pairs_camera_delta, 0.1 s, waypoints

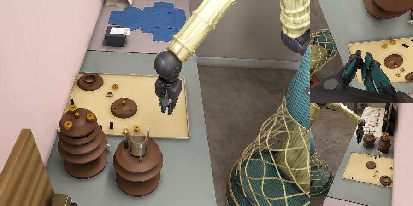R 51 13 1086, 5 57 82, -90 -33 28, 13. Base. Camera 1765, 5 -72 -69

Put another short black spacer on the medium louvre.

position x=-7 y=-1 z=-30 rotation rx=+0.1 ry=-3.3 rz=-3.3 grip=-4 | base forward=+0 left=+0 turn_left=+0.0
